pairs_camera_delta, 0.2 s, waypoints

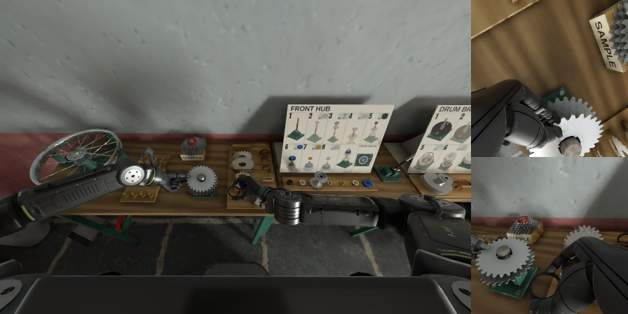R -3 120 554, -74 41 53, 0 -79 61, 25, tips 13 13 104, 13 64 105, 6 37 55, -9 35 50, -18 34 45. L -183 80 609, 92 -3 40, 32 -54 -78, 0, tips 13 -33 104, 21 -43 106, 6 -43 105, -8 -36 47, -18 -35 43. Base. Head 0 52. Camera 1475, 0 -62 -79

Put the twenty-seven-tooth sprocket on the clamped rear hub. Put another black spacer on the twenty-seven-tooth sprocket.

R: position x=+0 y=+0 z=+0 grip=-15 thumb thumb_x=+0 thumb_y=+5 thumb_z=+0 index index_x=+0 index_y=-7 index_z=-1 middle middle_x=+0 middle_y=+0 middle_z=+1 ring ring_x=+0 ring_y=+0 ring_z=+0 little little_x=+0 little_y=+0 little_z=+0 | L: position x=+1 y=+2 z=+3 rotation rx=-0.1 ry=-4.3 rz=+3.4 thumb thumb_x=+1 thumb_y=-15 thumb_z=-7 index index_x=-1 index_y=+4 index_z=-1 middle middle_x=-1 middle_y=+7 middle_z=-4 ring ring_x=+0 ring_y=+0 ring_z=+0 little little_x=+0 little_y=+0 little_z=+0 | base forward=+0 left=+0 turn_left=+0.0
